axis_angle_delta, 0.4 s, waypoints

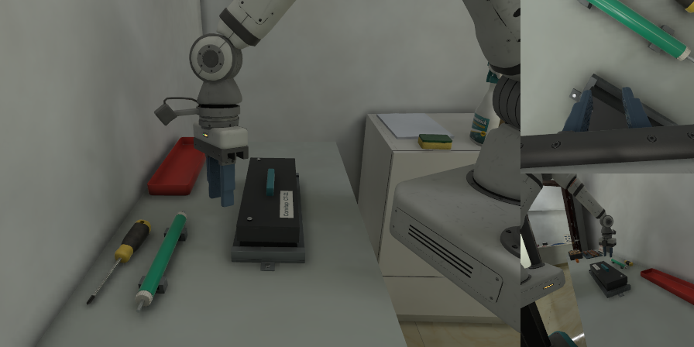R 232 506 114, -12 8 -99, 98 16 -11, 37. Base. Camera -323 661 422, 84 -35 -43, -39 -92 -2

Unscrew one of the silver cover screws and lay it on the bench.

position: -2.7 -4.0 -1.9; rotation: -0.33 -0.36 -0.87 16.2; gripper: 3.1
